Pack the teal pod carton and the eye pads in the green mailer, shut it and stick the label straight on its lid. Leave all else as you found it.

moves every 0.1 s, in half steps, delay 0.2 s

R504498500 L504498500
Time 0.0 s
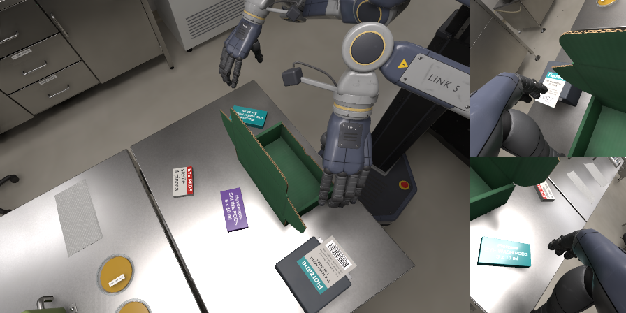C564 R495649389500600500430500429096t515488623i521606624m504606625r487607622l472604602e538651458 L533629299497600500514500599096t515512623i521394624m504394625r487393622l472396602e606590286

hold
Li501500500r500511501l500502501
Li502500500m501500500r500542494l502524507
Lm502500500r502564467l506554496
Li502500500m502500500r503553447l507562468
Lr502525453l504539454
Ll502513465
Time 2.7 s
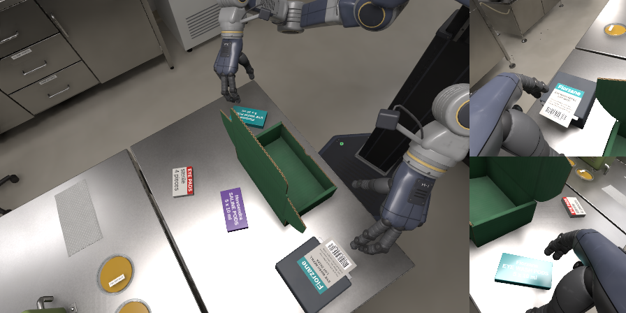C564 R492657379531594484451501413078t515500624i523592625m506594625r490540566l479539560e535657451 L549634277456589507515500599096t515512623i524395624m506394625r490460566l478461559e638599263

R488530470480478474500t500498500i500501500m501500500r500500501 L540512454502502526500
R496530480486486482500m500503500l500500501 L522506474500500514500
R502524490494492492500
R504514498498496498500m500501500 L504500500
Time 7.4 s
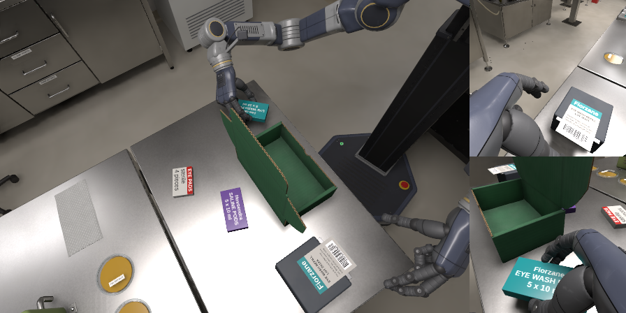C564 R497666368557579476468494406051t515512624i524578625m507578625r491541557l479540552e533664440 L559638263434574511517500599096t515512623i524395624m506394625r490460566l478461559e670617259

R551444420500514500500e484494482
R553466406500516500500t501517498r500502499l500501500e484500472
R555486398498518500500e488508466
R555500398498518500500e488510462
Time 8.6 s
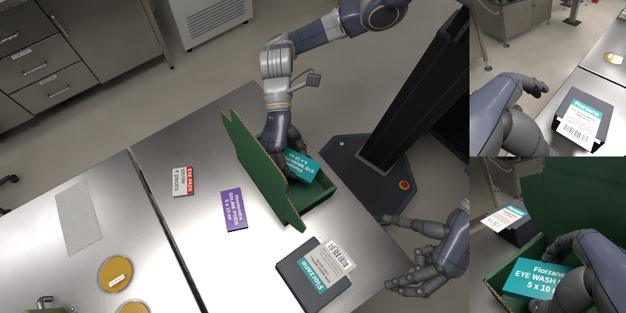C564 R523654316547579460441494420051t515512624i524578625m507578625r490543556l478542551e523662421 L559638263434574511517500599096t515512623i524395624m506394625r490460566l478461559e670617259

hold
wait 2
R500500502500506500500
R500504502500512500500
R498510502500520500500
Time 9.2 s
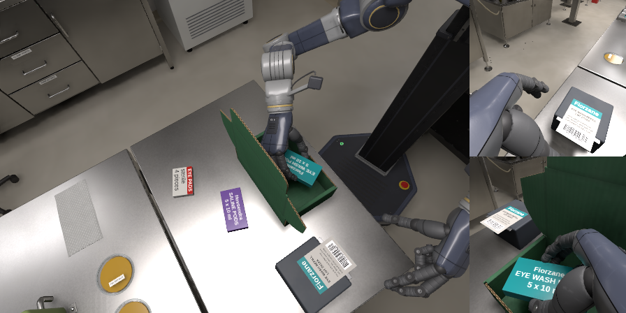C564 R524654314546579459440494420051t515512624i524578625m507578625r490543556l478542551e523662420 L559638263434574511517500599096t515512623i524395624m506394625r490460566l478461559e670617259

R498518504500526500500
R498532504500522500500
R500548502500514500500e528530510
R502560500500508502500e534532514
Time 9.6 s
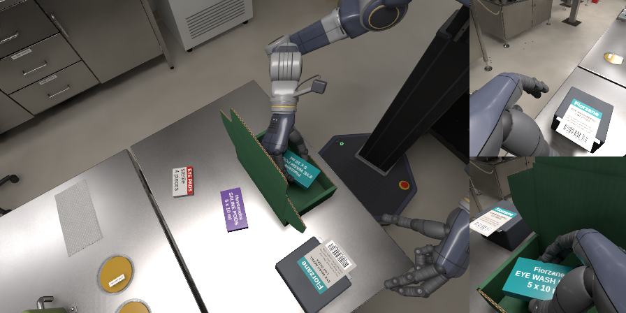C564 R523657314540579453429494429051t515512624i524578625m507578625r490543556l478542551e525665421 L559638263434574511517500599096t515512623i524395624m506394625r490460566l478461559e670617259

R502562502
R500554502t502517498
R500542502
R502526502
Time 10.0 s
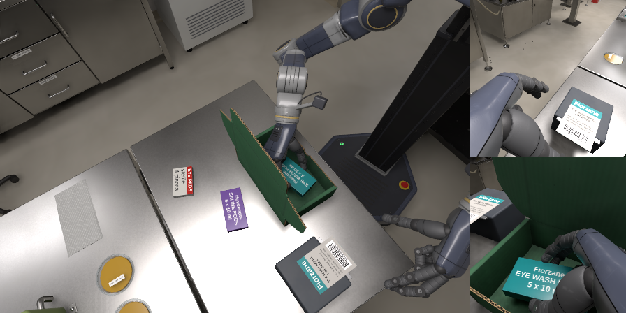C564 R523669314536579450424494435051t515512624i524578625m507578625r490543556l478542551e533673424 L559638263434574511517500599096t515512623i524395624m506394625r490460566l478461559e670617259

R502512502
hold
R500500502t501513499i500494500m499493499
Rt500504500i500498500m500498500
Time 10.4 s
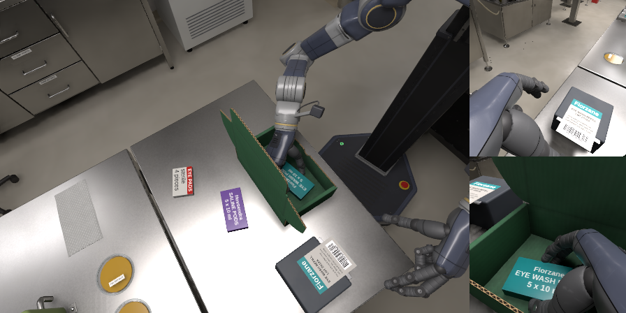C564 R523676314536579450424494435051t515512624i524578625m507578625r490543556l478542551e538676424 L559638263434574511517500599096t515512623i524395624m506394625r490460566l478461559e670617259

Rt500499500i500501500m500501500
Rt500498500i500502500m500502500
Rt500497500i500503500m500504500
Rt500496500i500504500m500505500
Rt500494500i500507500m500509500r500498503l501498503
Rt500497500i500506500m500509500r500496505l500499503
Rm499508500r500499505l500499504
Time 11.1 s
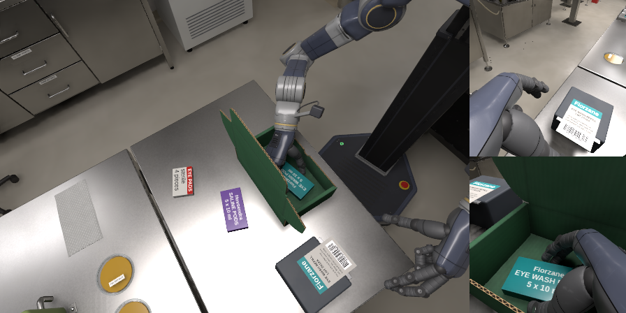C564 R523676314536579451425494435058t516508625i524581625m507581625r490543556l478542551e538676425 L559638263434574511517500599096t515512623i524395624m506394625r490460566l478461559e670617259

Rt499500500m499502500r500499503l500499502
Rt499501500m500499500r500500502l501498504
Rm500497500r500500503l501499504
Rr500500503
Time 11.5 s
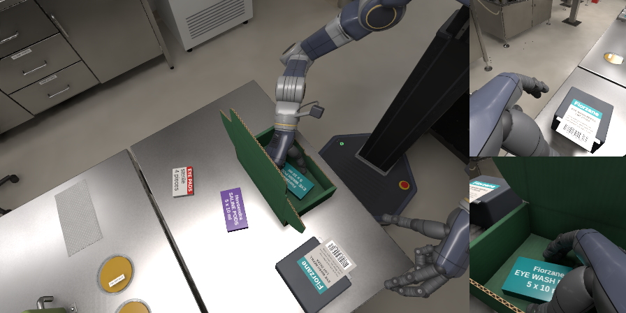C564 R523676314536579451425494435068t516505625i524587625m506590625r490541561l478540555e538676424 L559638263434574511517500599096t515512623i524395624m506394625r490460566l478461559e670617259

Rl500500502
Rr500500503
Rr500500503
R502490500r500500503
R502478502
R502458504r499500500
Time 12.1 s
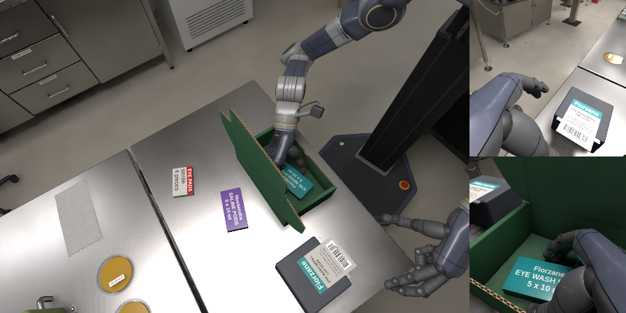C564 R523676314536579451424494435067t515506625i524587625m506588625r490540566l478539559e538676424 L559638263434574511517500599096t515512623i524395624m506394625r490460566l478461559e670617259

R498440508t500499500i500501500m500501500r500500499
R494434522e462462504
R488438540500502498500t500496500i500505500m500504500
R477446562t500495500i500505500m500505500
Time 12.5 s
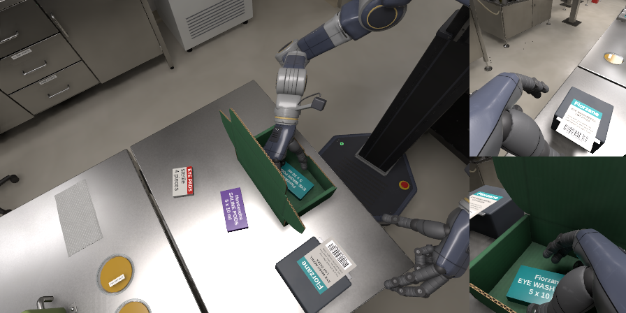C564 R523669314536579451424494435066t515506625i524587625m506588625r490540567l478539559e533672423 L559638263434574511517500599096t515512623i524395624m506394625r490460566l478461559e670617259

R469456582500504498500m500504500
R459466598500504498500i500502500e523494560
R453472606498504498500m500501500e529494562
R441474607498506496500e526494554
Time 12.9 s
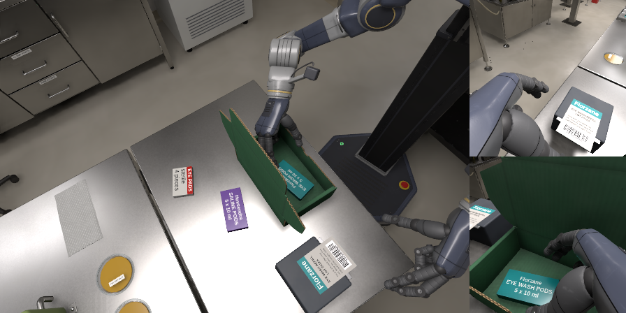C564 R517656327536579450423495437076t515501625i524592625m506592625r490540567l478539559e531667430 L559638263434574511517500599096t515512623i524395624m506394625r490460566l478461559e670617259

R431478599498508496500e520490542
R417484581500510496500e504482528
R405492561500514496500e490478514
R394502529500520496500e476476500
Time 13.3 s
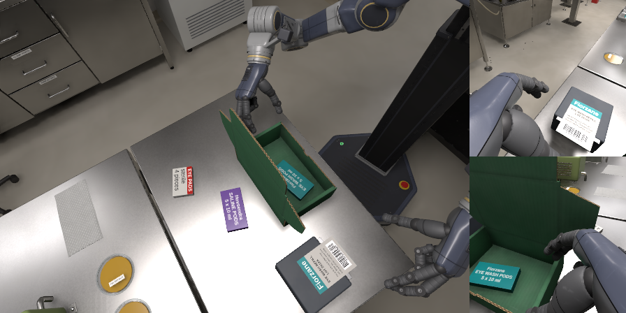C564 R506651348535577447420495440078t515501625i524593625m506593625r490540567l478539559e537666442 L559638263434574511517500599096t515512623i524395624m506394625r490460566l478461559e670617259

R390512499502524498500
R394520469504524502500
R400524447504522504500
R407526429504520504500e452472448
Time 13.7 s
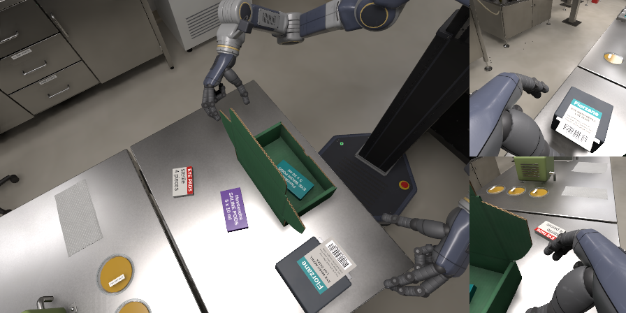C564 R481650357530576443412498452078t515501625i524593625m506593625r490540567l478539559e532661443 L559638263434574511517500599096t515512623i524395624m506394625r490460566l478461559e670618259

R415526417504518506500e453470440
R425526413504516508500e457474432
R435528413504514508500e463478428
R451532420504512506500e473484434
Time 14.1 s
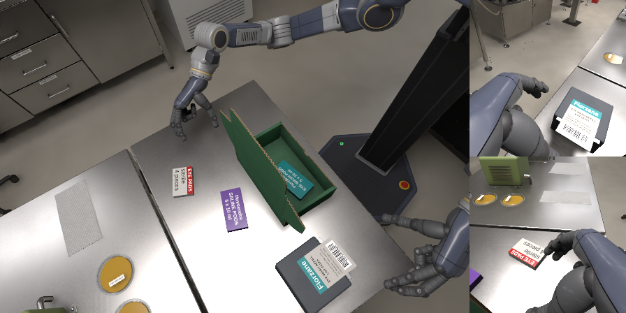C564 R459656343520579441406498465078t515501625i524593625m506593625r490540567l478539559e522655432 L559638263434574511517500599096t515512623i524395624m506394625r490460566l478461559e670617259

R467532434502508504500e484490444
R482524456500504504500
R494516474500502504500
R500508490
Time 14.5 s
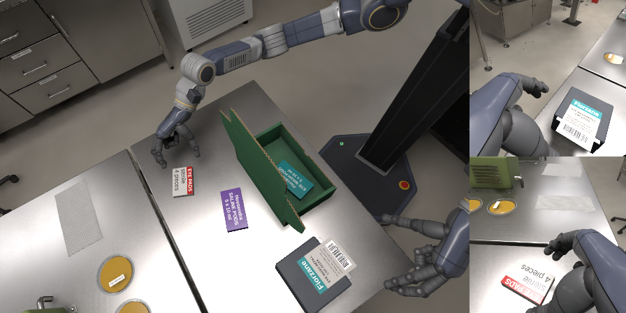C564 R448662328514581442404496472078t515501625i524593625m506593625r490540567l478539559e516651418 L559638263434574511517500599096t515512623i524395624m506394625r490460566l478461559e670617259

hold
R502498500
hold
hold
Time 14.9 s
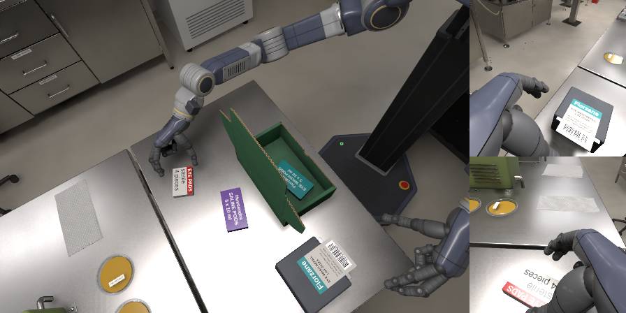C564 R445665324511581442404494473078t515501625i524593625m506593625r490540567l478539559e516651416 L559638263434574511517500599096t515512623i524395624m506394625r490460566l478461559e670617259

R504504498
R504510494m500499500
R506522488t500505500i500498500m500497500r500500498l501500499
R506532486t500499500i499500500m500499500r500500499l501500500
R508536484t500504500i500498500m500498500
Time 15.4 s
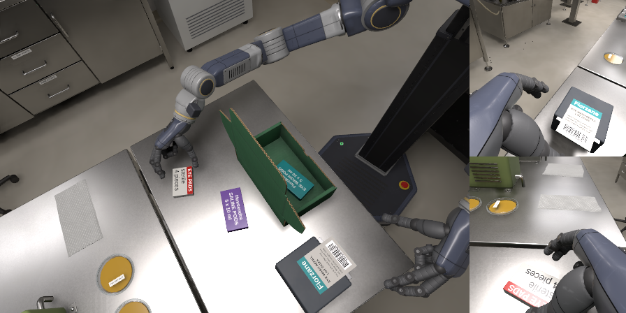C564 R446667322511581442404494473077t515501625i524593625m506593625r490540566l478539559e516652415 L559638263434574511517500599096t515512623i524395624m506394625r490460566l478461559e670617259

R506534484500498500500t500499500i500499500m500501500r500500501l500500501
R506526488i500499500
R504516492m500501500
hold
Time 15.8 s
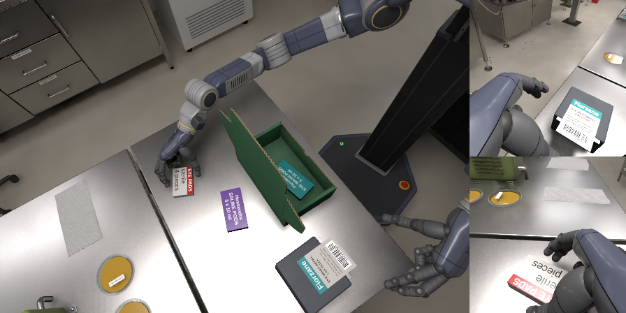C564 R447675319512581442404494472074t515503625i524591625m506592625r490540566l479539559e517655413 L559638263434574511517500599096t515512623i524395624m506394625r490460566l478461559e670617259

hold
R502498502t500503500i500496500m500496500
Rt500511500i500488500m500488500
Rm500488500
Rt500510500i500488500m500488500
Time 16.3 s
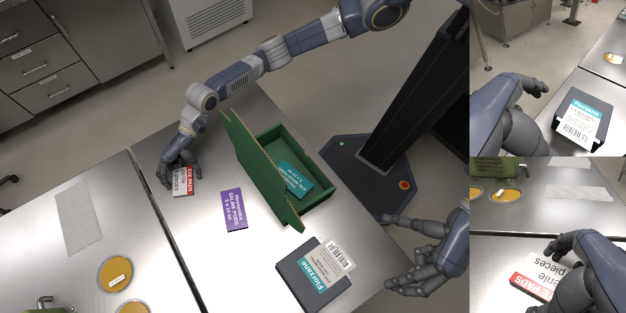C564 R447677318512581442404494472072t515503625i524589625m506590625r490540566l479539560e518656412 L559638263434574511517500599096t515512623i524395624m506394625r490460566l478461559e670617259

Rt500497500i500501500m500495500
Rt500499500i500500499m499500500
Rt500506500i500498500m500499500r500500499l500500499
Rt501513499i499494500m500495499r500500497l500500497
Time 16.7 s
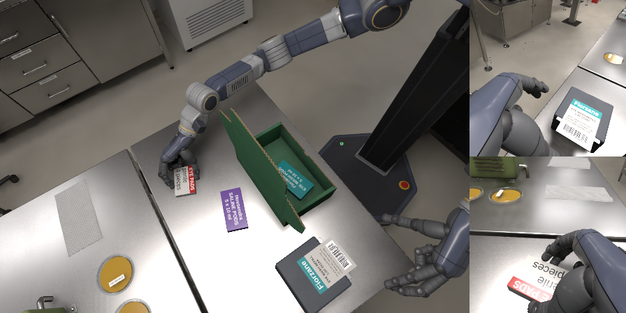C564 R447677318512581442404494472056t515509625i524581626m507579625r490540566l479539560e518656412 L559638263434574511517500599096t515512623i524395624m506394625r490460566l478461559e670617259

Rt501517498i499492499m500493498l501500497
Rt501515498i499492499m500492498r500500497
Rt501516498i499490499m500490498r500500497l501501497
Rr500500497
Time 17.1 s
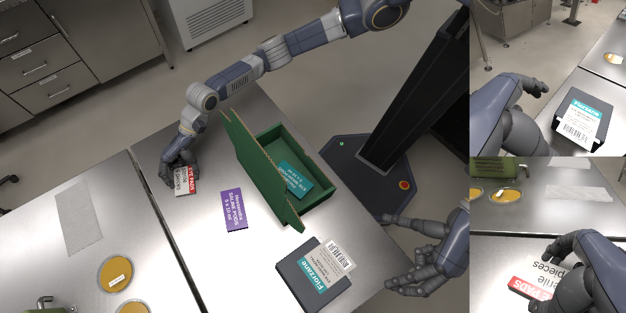C564 R447677318512581442404494472053t515512624i524580625m506579625r490540563l479539557e518656412 L559638263434574511517500599096t515512623i524395624m506394625r490460566l478461559e670617259

Rr500500497
Rr500500497l500500498
R506496504
R508490510r500501497l500500498
R512482518500498500500
